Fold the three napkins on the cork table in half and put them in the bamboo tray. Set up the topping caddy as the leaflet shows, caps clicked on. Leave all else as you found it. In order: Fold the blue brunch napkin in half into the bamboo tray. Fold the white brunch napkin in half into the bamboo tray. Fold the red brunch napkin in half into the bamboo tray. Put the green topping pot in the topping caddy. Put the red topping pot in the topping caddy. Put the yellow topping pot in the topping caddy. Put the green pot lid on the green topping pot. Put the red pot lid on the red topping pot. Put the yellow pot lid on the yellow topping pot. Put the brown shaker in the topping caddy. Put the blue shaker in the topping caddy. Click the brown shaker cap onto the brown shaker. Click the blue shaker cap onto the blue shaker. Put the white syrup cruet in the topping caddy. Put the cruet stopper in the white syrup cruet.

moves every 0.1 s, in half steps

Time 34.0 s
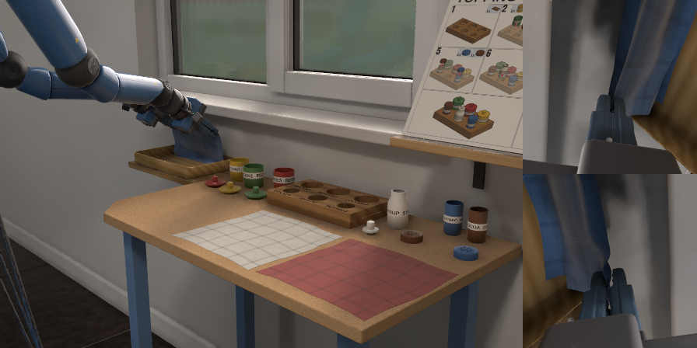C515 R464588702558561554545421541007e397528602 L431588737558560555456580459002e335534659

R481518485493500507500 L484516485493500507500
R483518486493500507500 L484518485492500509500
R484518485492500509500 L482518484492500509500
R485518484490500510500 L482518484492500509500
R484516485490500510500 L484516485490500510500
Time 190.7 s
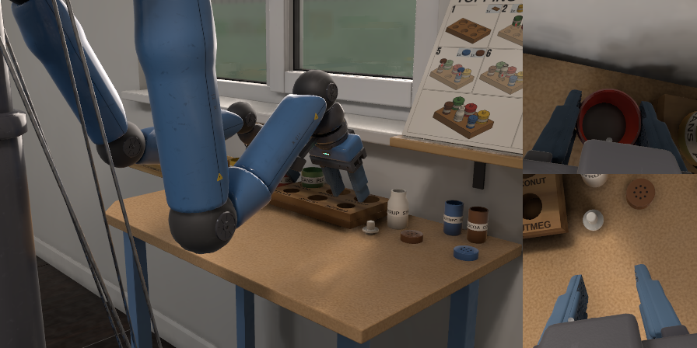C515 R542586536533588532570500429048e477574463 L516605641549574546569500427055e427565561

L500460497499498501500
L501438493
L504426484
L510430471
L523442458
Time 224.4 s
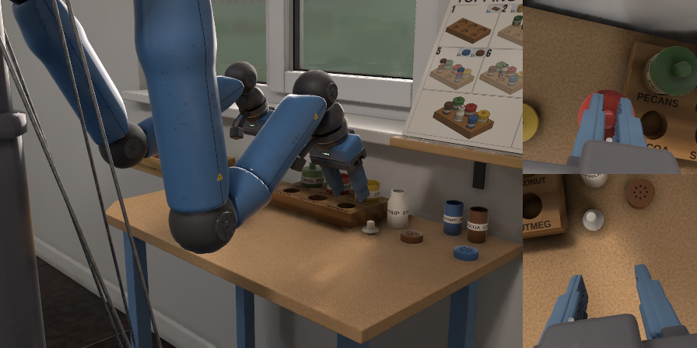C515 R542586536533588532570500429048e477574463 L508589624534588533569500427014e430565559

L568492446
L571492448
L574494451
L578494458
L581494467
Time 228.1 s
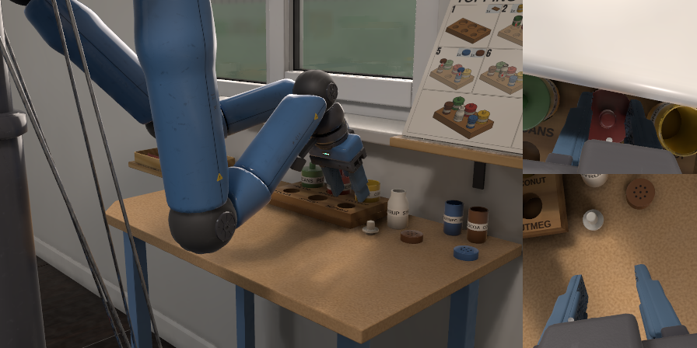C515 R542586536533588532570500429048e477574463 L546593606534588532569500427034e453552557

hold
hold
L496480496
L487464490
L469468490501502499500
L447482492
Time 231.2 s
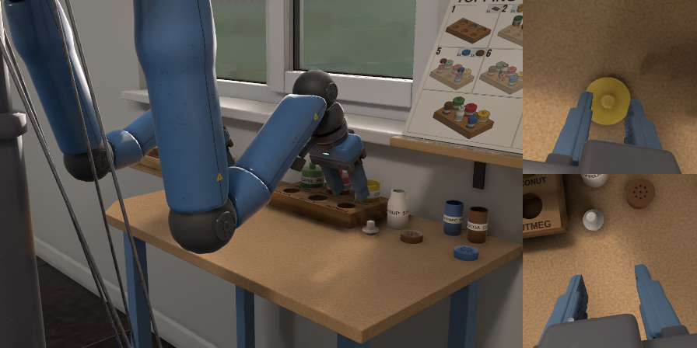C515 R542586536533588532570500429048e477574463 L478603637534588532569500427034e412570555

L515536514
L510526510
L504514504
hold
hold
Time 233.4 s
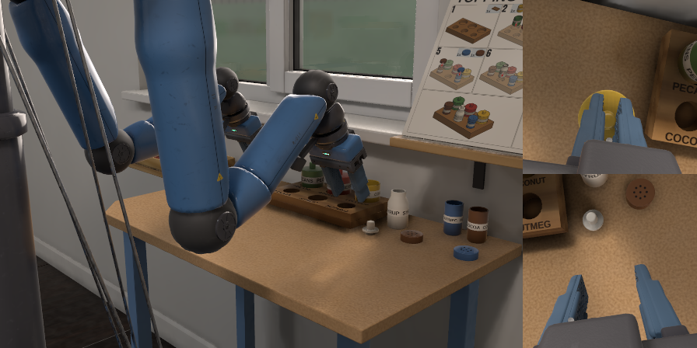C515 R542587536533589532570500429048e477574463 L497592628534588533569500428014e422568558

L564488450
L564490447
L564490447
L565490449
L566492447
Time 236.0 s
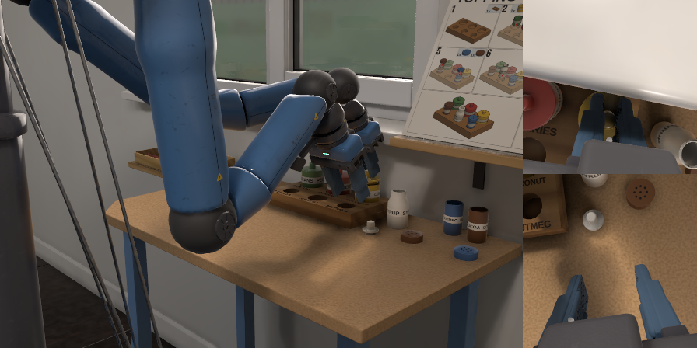C515 R542586536533588532570500429048e477574463 L561590591534588533569500427014e463544552

L500508500
L500508500
L500510500
L499510499
L499508499
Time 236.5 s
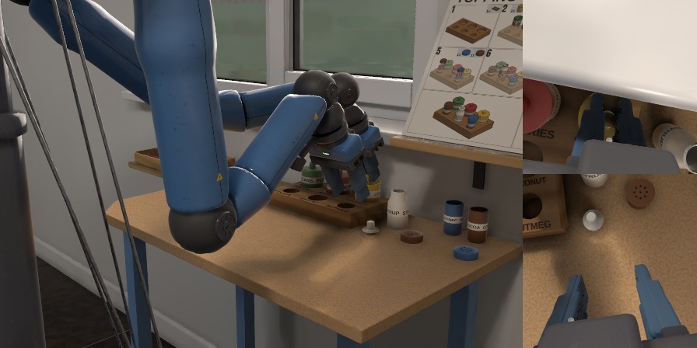C515 R542586536533588532570500429048e477574463 L561593591534588533569500427014e463544552

L499514499
L497518500499500501500
L497522500
L500502500
hold
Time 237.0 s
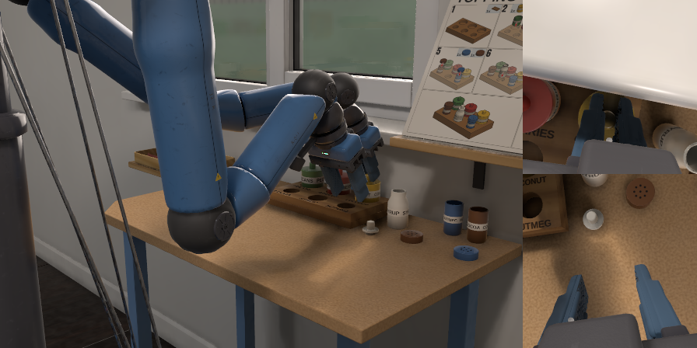C515 R541586535534588533570500429048e477574463 L561593591535588533569500427014e463544552

L501502501500500500500
hold
hold
hold
L499502499499500501520
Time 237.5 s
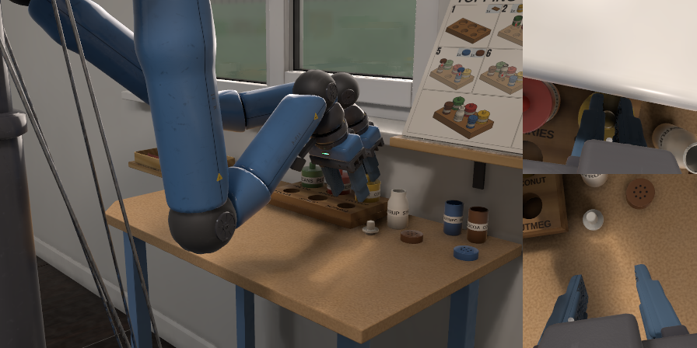C515 R542586535533588533570500429048e477574463 L561593591534588533569500427014e463544552

hold
hold
hold
L499500501
hold
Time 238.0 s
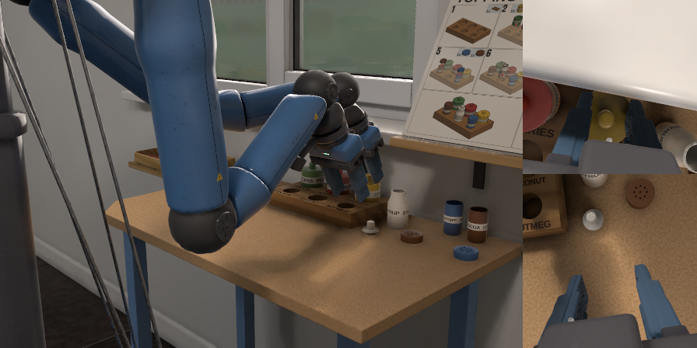C515 R542586535533588532570500429048e477574463 L561593590534588532569500427034e463544552

hold
hold
L494482495
L486466489500500500504
R506500497503500497500 L473464485501502499500
R513502493505500494500 L456474489501506499510
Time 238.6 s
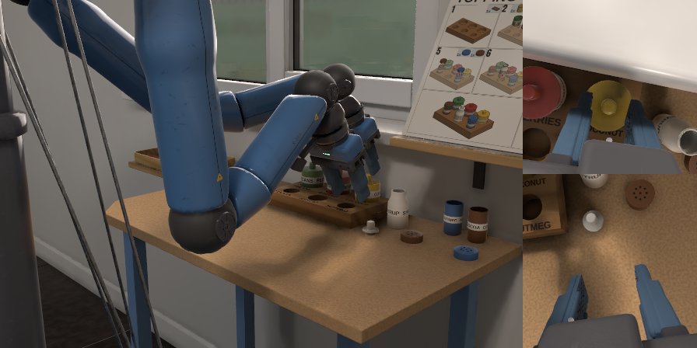C515 R542587535534588533570500429048e477574463 L557587589534588532568500427038e460547550

R526506484510502490500 L435482505503512497500
R539510476515504484500 L420488521504516496506
R543512475518502481500 L416494531504520496500
R543512475516502483500 L416496536504522496506
R542512476515502484500 L422498539504522496500
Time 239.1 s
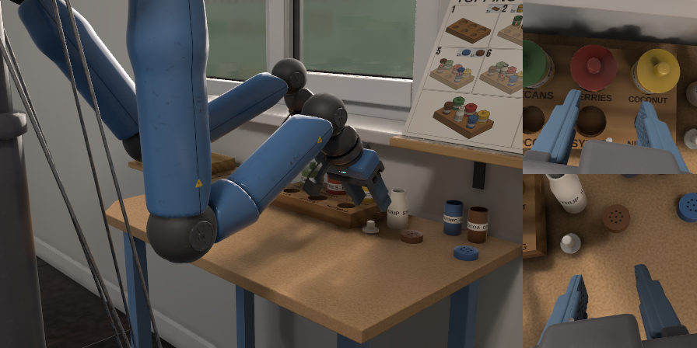C515 R553589530546577543569500427048e470574455 L536584594543586529556500417056e441561551

R542510479515500484500 L430500539503524497506
R543510480514500485500 L435500540503526497500
R543512483512500487497 L435500543503526497506
R543512486512500487497 L433502544501526496500
R545510487512500487500 L433502544501528496507
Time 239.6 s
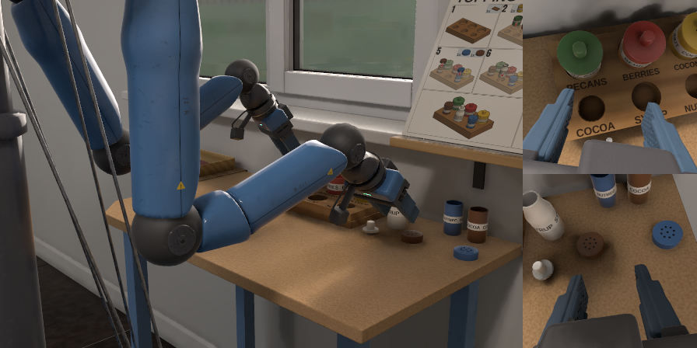C515 R565593524555564553569501427048e466574453 L517584605552583519533500406068e426567554

R545510487511500488500 L433502544501528496500
R545510493510502490500 L435500546501528496505
R545510499508502488500 L435502546501528496500
R544510503507500490500 L435502546501528499504
R550510511507500493500 L435502546501526499500
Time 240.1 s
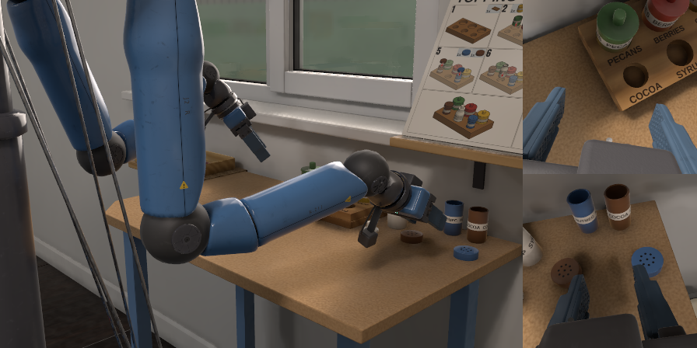C515 R577596523562553558569500427045e469574455 L499584618559581504506500400084e417568559

R556510522505500494500 L435502546500526497504
R560508532505500494500 L435506546500526497500
R563508538504500496500 L439506544500524497500
R553506534503500497500 L452504537500520497500
R536504526 L465504525500514500500
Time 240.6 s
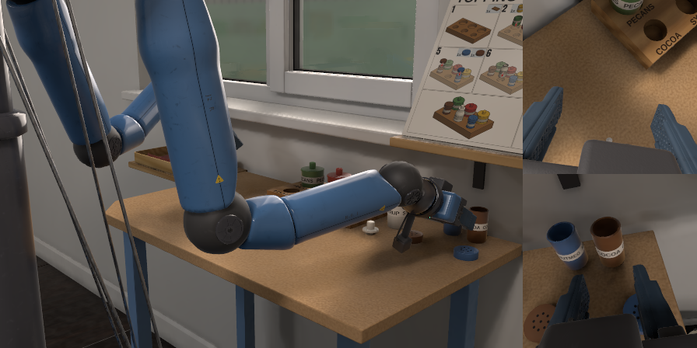C515 R594598532564547561569500427045e484573462 L482586630561579490483500401088e414566568

R517502514 L482502513
hold
L499498499500500500500
hold
R500500500
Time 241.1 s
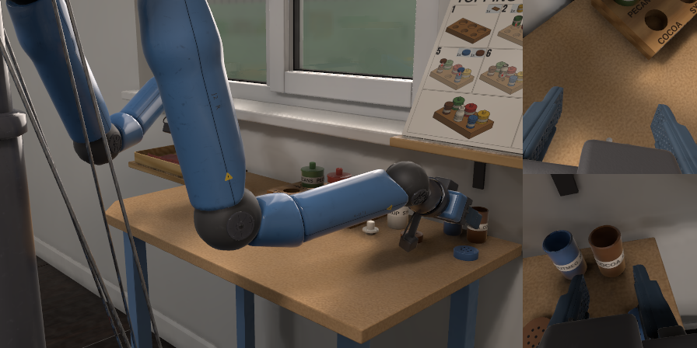C515 R596599533564547561569500427045e486573463 L479586632560579488480500402088e413566570

hold
hold
R500500500
hold
R499500501
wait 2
R506502505
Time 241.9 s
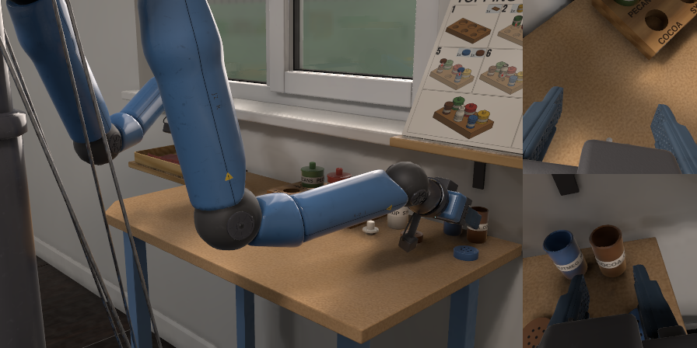C515 R596599534564547561569500427045e486572463 L479586632560579488480500402088e413566570

R514502511
R522504518
R525506523
R526504528
R528504526
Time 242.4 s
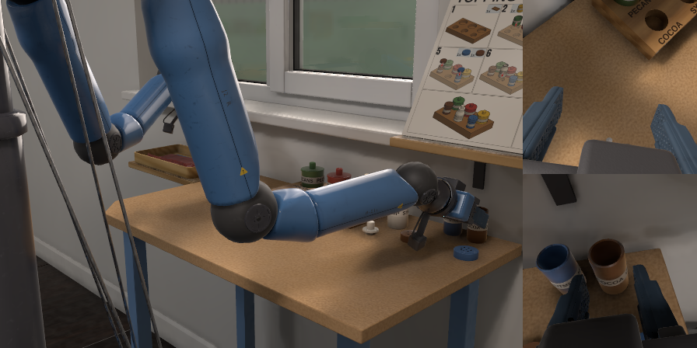C515 R602600539564547561569500427045e493571467 L479586632560579488480500402088e413566570

R528506526
R528506526501500499500
R522504521
R515502514
hold
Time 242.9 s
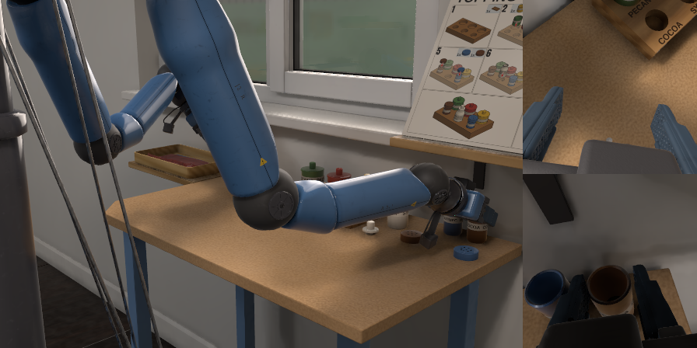C515 R608602545564547561569500427045e500568472 L479586632560579488480500402088e413566570

R501498501
hold
hold
R500500500500500500494
hold
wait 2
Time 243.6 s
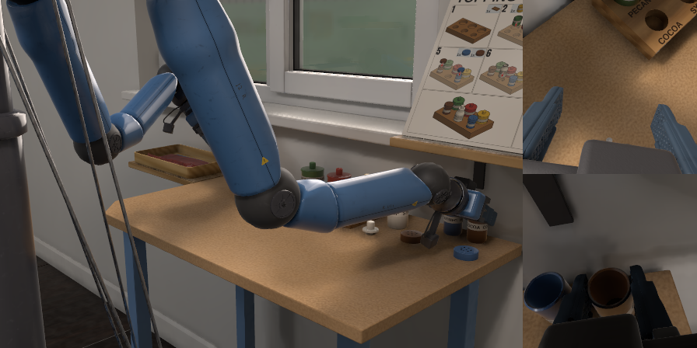C515 R609602546564547561569500427039e501568472 L479586632560579488480500402088e413566570

R499498499500500500494
hold
R500500500500500500494
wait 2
R497490497
R490480490499502499500
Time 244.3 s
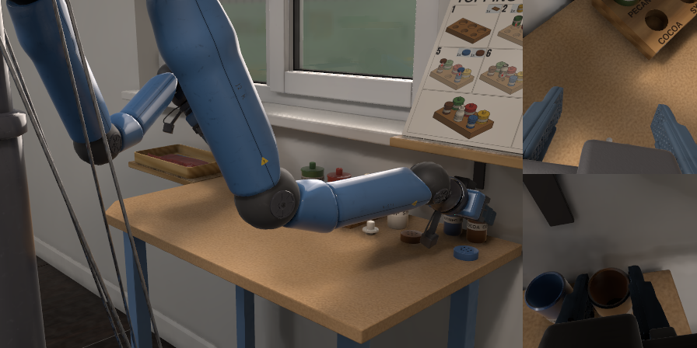C515 R608601545564547561569500427036e500568472 L479586632560579488480500402088e413566570

R468476473
R445476456500500500500
R428478454
R421482461
R423486482
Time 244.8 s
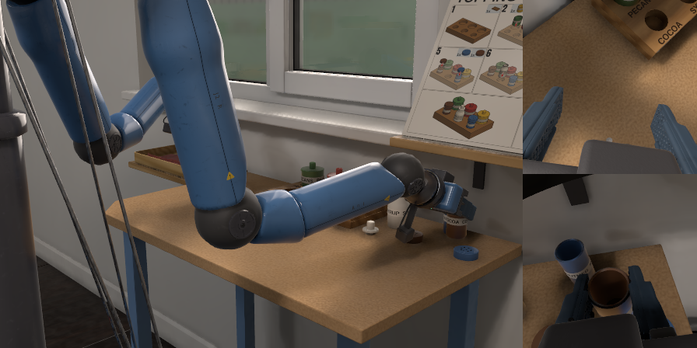C515 R593595535565547560568500427036e484573463 L479586632560579488480500402088e413566570

R431488506
R429490529 L501500501
R425492545
R427490554
R431488559
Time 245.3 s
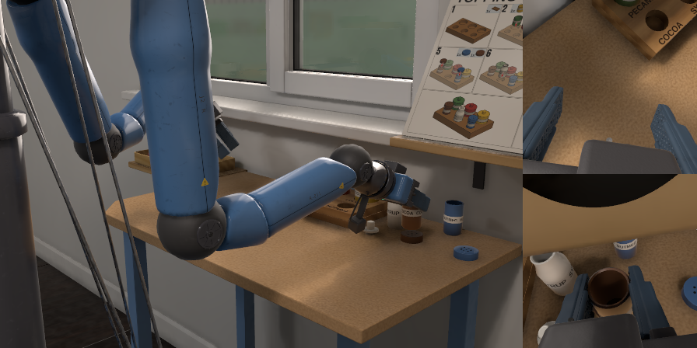C515 R573592544565547560568499427036e473574458 L480586632560579488480500402088e413566570

R437490561
R442488564
R444488565
R444490565
R444490565
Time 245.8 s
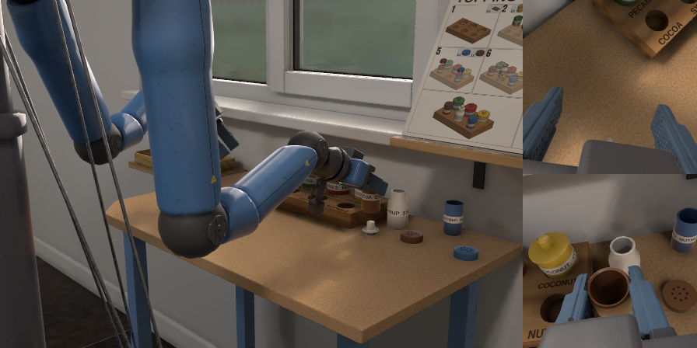C515 R556590561565547560568499427036e474574460 L480586632560579488480500402088e413566570

R445492567
R445496567
R444498568
R441500571
R441500574
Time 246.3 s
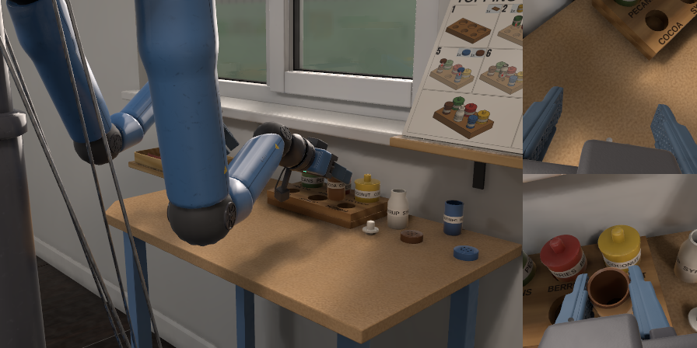C515 R540589581565547560568499427036e476573471 L480586632560579488480500402088e413566570

R443500572
R444500571
R448498567
R455498559
R463502551
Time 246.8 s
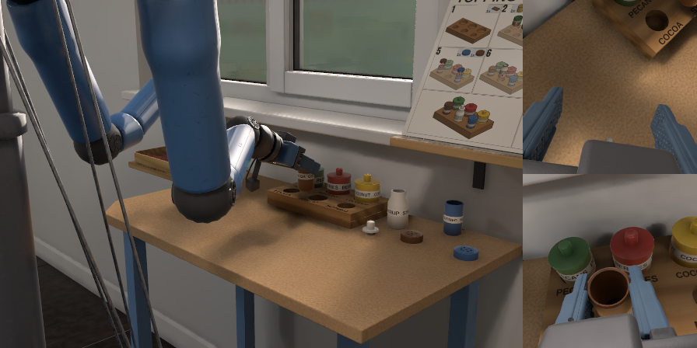C515 R527589598565547560568499427036e476569486 L480586632560579488480500402088e413566570

R470504543
R474508536
R478510532
R487510523
R492508514
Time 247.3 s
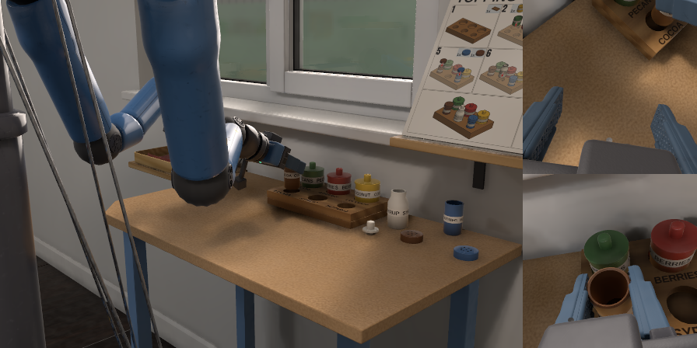C515 R520591609565547560568499427036e475565495 L480586632560579488480500402088e413566570

hold
hold
hold
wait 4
R501500499
R501504499
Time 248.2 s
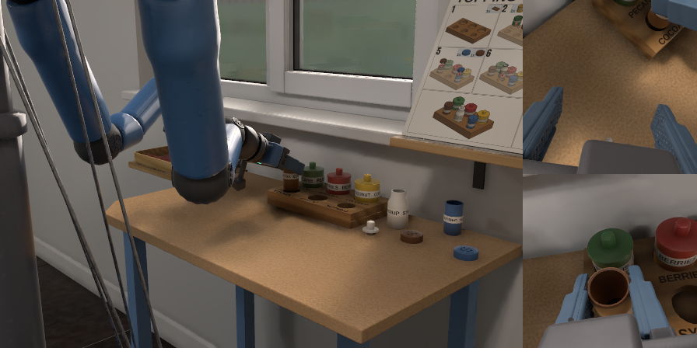C515 R519592611565547560568500427036e475565496 L480586632560579488480500402088e413566570

R501508499
R500510500
R500510500
R499510499
R499510499
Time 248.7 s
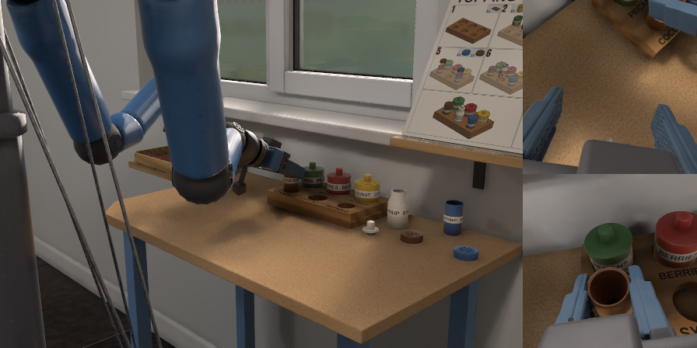C515 R519594611565547560568499427036e475565495 L480586632560579488480500402088e413566570

R500510500
R500508500
R500508500
R499510499
R500510500
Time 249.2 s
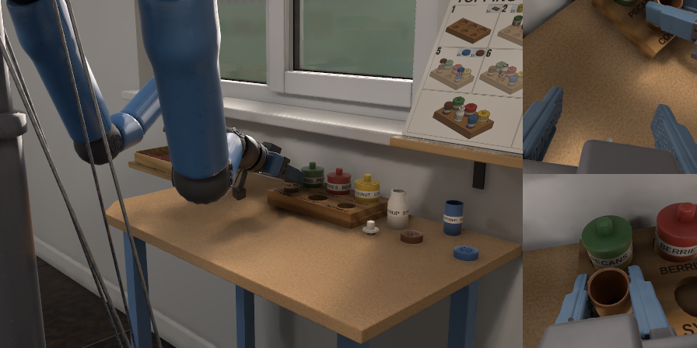C515 R519597611565547560568500427036e475565496 L480586632560579488480500402088e413566570

R500508500
hold
hold
R501504499
R501502499499500501513
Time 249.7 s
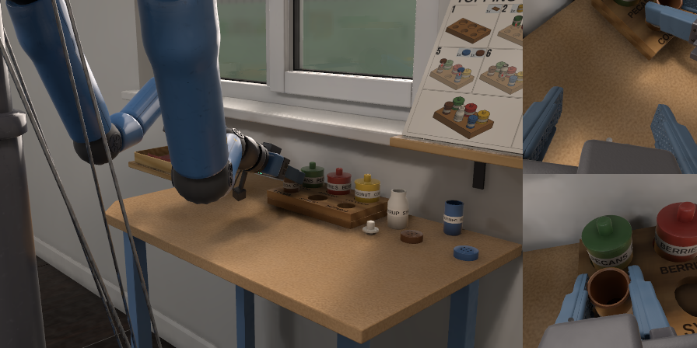C515 R519597611565546560568500427036e475565496 L480586632560579488480500402088e413566570

hold
hold
hold
hold
R500498500
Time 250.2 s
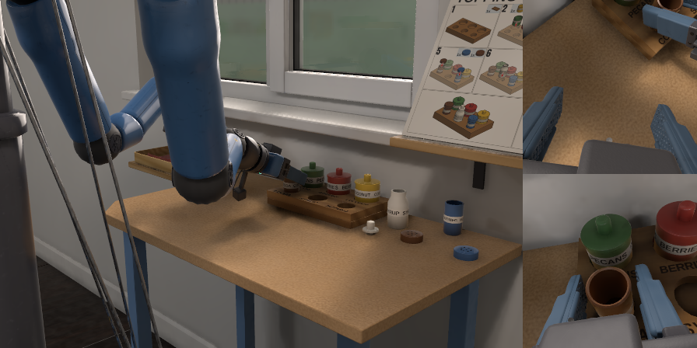C515 R519598610564547560568500427049e475565496 L480586632560579488480500402088e413566570

hold
hold
hold
R485488486
R471478473
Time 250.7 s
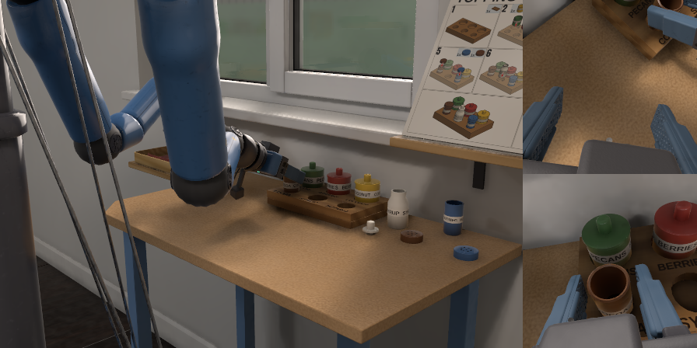C515 R517596608564547560568500427049e474566494 L480586632560579488480500402088e413566570

R468476464501498499500
R476480458
R505486442
R538492428
R556498426
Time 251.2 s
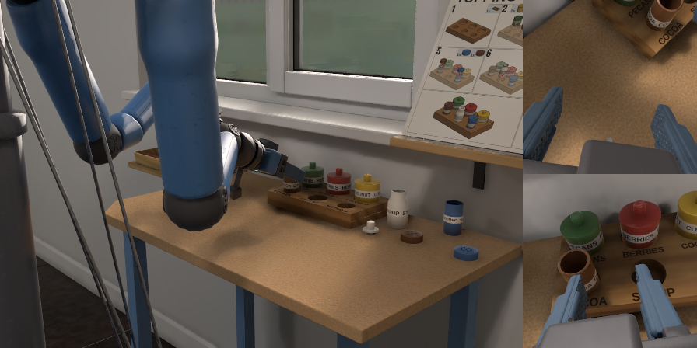C515 R519592593564547561569500428049e473571480 L480586632560579488480500402088e413566570

R559500432
R559500437
R559500440
R559502437
R559504437
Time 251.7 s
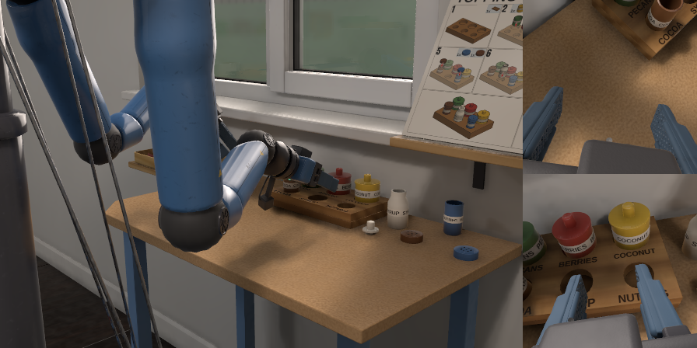C515 R534592577564547561569500428049e474574465 L480586632560579488480500402088e413566570

R562504437
R560504439
R559504440
R559504440
R558504442
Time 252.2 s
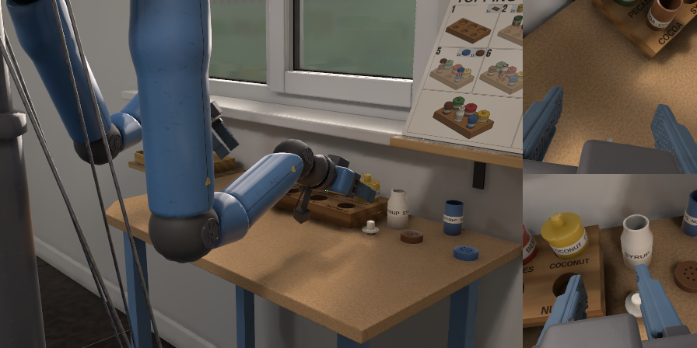C515 R550593560564547561569500428049e471574456 L480586632560579488480500402088e413566570

R556506443
R555506447
R557506452
R563508463
R570510475
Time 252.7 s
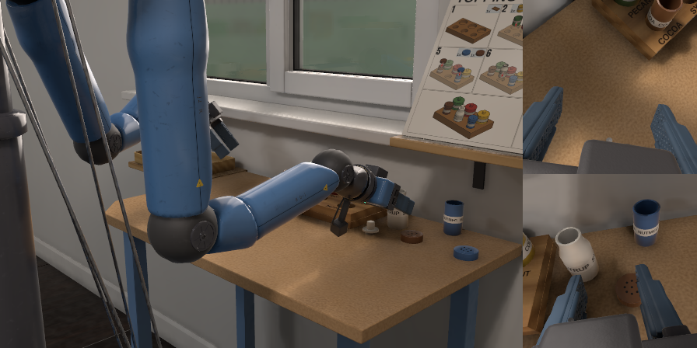C515 R569596546564546561569500428049e471574456 L480586632560579488480500402088e413566570

R580512488
R583512496
R568510501
R548508501
R524504501
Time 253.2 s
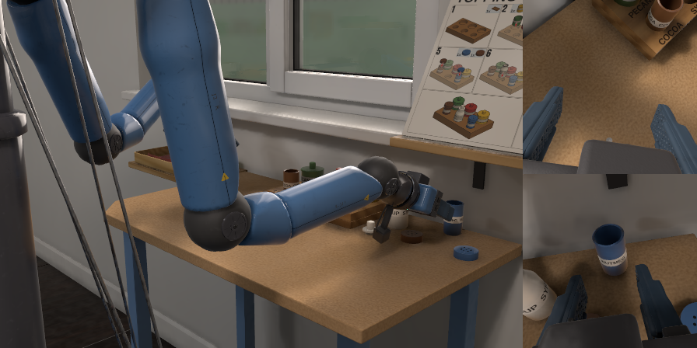C515 R587599545564546561569500428049e482573464 L480586632560579488480500402088e413566570

hold
R499498499
hold
hold
hold
R499500501
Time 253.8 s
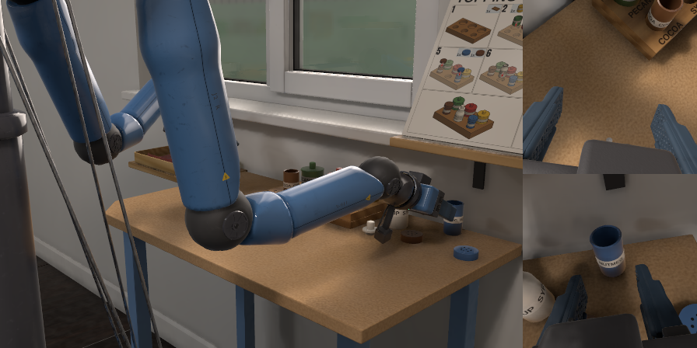C515 R587598545564547561569500427049e483573464 L480586632560579488480500402088e413566570

hold
hold
hold
R506502505
R513502512
R520504519
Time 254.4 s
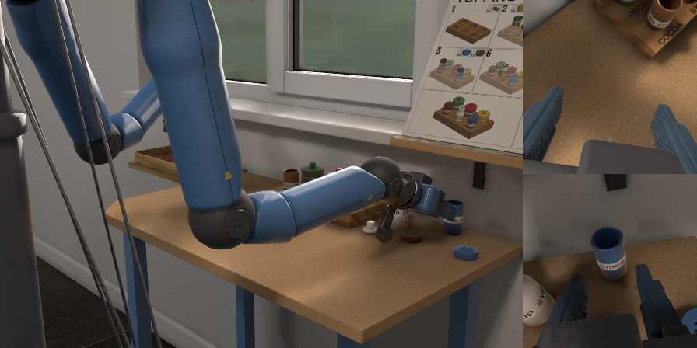C515 R588599546564547561569500428049e485573465 L480586632560579488480500402088e413566570

R526506525
R529506527
R530506526
R529506525499502501500
R526506525
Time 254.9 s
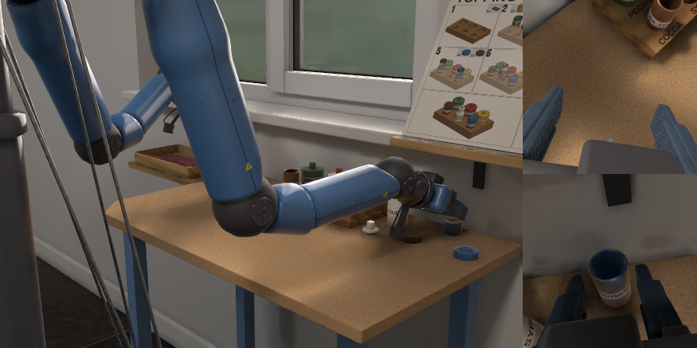C515 R596601554564547560568500427049e493570472 L480586632560579488480500402088e413566570

R522504521
R515502514
R507500507
R501500501
hold
hold
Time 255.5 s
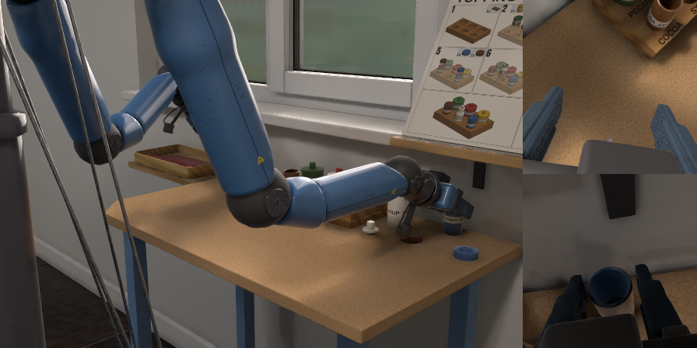C515 R600602557564547560568500427049e497568475 L480586632560579488480500402088e413566570

R499500499500500500494
hold
R500500500
hold
R500498500500500500494
hold
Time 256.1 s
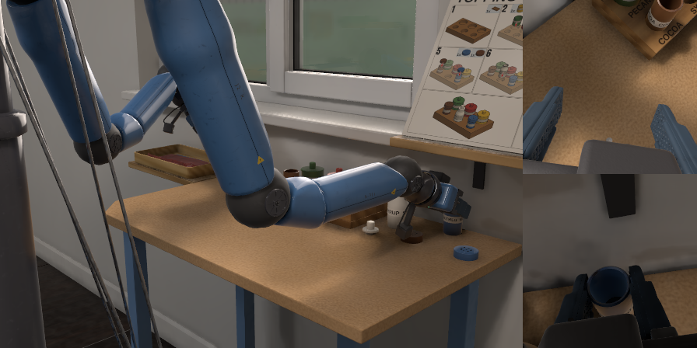C515 R600602557564547560568500427038e497568475 L480586632560579488480500402088e413566570

R500498500500500500494
hold
hold
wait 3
R496490496
R488480489501498499500
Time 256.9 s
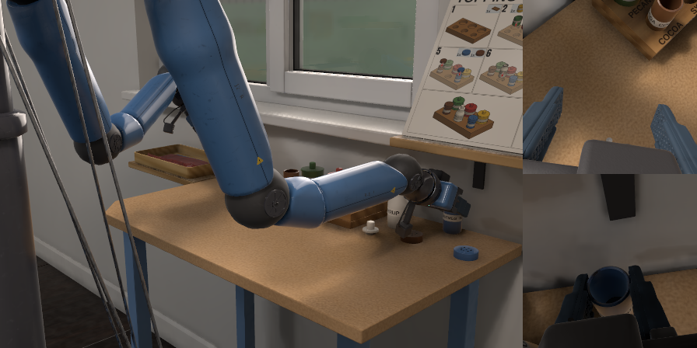C515 R599600556564547560568500427037e497568475 L480586632560579488480500402088e413566570

R468476470
R445476451
R432480444
R426484450
R426484474
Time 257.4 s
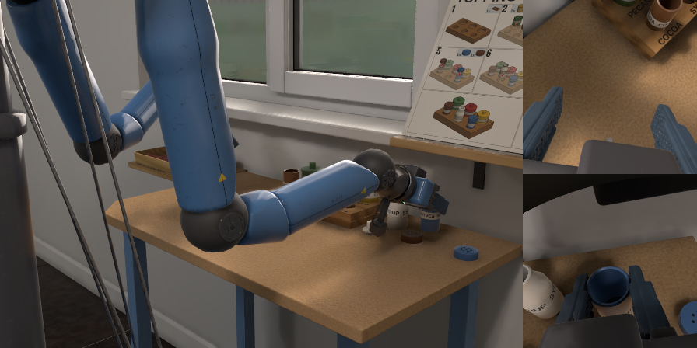C515 R582595544564547561569500427037e482573463 L480586632560579488480500402088e413566570

R426484502
R424484528
R422484548
R428482561
R435484568
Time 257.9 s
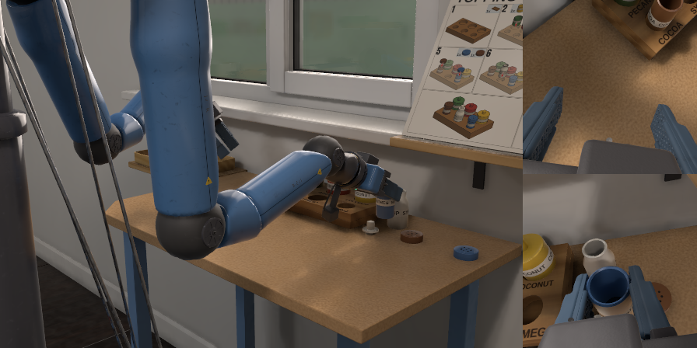C515 R562590555565547561569500427037e473574458 L480586632560579488480500402088e413566570

R443486572
R445490572
R454494564
R463498553
R473502546
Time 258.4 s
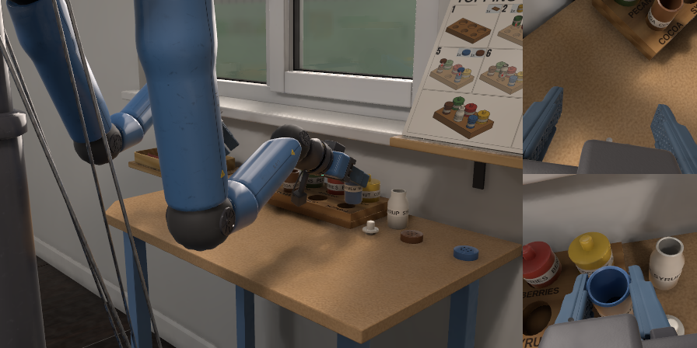C515 R549589573564547561569500427037e476573466 L480586632560579488480500402088e413566570

R481508540
R490510529
R495508517
R499504507
hold
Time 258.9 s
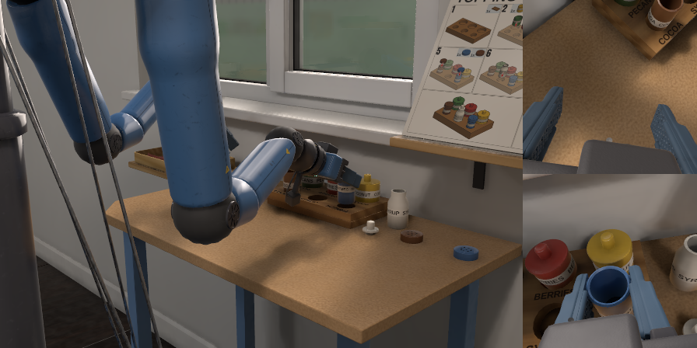C515 R547591579564547561569500428037e478573470 L480586632560579488480500402088e413566570

hold
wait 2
R500502500
R500506500
R499508499
R499510499
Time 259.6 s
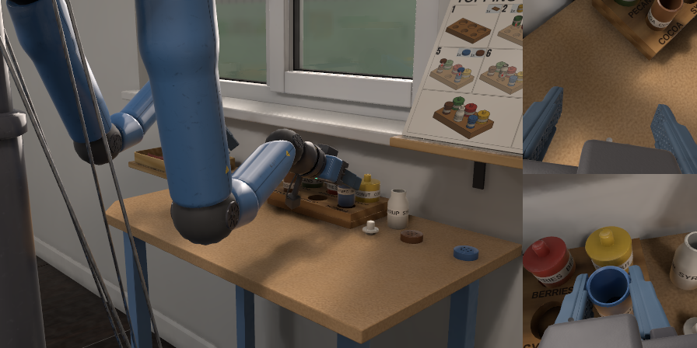C515 R547592578564547561569500428037e478573470 L480586632560579488480500402088e413566570

R499510501
R500510500
R500510500
R499510499
R499510499
